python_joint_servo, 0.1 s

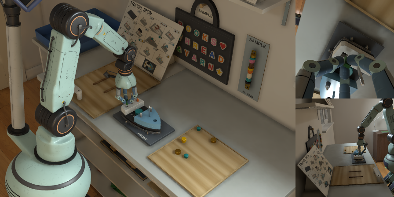R joints -5 2 128 -1 41 7, 329 32 108, 0 0 -100, 100 -2 0, 8, tips 0 -10 146, 11 7 147, -11 6 147. Torso joints 245. Base. Camera -560 -1107 1261, 52 58 -62, 75 -66 0
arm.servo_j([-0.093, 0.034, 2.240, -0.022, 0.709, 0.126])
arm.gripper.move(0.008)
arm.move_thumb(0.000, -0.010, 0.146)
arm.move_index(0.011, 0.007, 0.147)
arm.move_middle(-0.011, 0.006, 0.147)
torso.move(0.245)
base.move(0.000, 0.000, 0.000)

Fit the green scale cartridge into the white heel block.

arm.servo_j([-0.093, 0.034, 2.240, -0.021, 0.708, 0.125])
arm.gripper.move(0.003)
arm.move_thumb(0.000, -0.007, 0.147)
arm.move_index(0.010, 0.007, 0.147)
arm.move_middle(-0.010, 0.006, 0.147)
